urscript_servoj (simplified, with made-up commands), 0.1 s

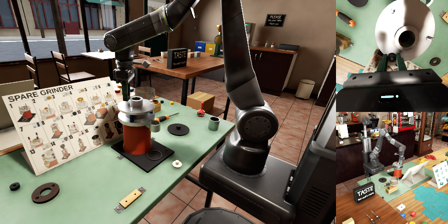R joints -25 31 81 0 67 169, 536 153 231, 0 0 -100, -60 80 0, 24. Torso joints 407. Base. Camera -53 606 515, 56 -71 -43, -77 -64 5
servoj([-0.4418, 0.5488, 1.4200, 0.0010, 1.1707, 2.9448])
rq_move(198)
set_torso([0.407])
set_base([0.000, 0.000, 0.0000])

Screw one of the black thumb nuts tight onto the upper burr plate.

servoj([-0.4417, 0.5510, 1.4210, 0.0020, 1.1687, 2.9455])
rq_move(164)
set_base([0.000, 0.000, 0.0003])
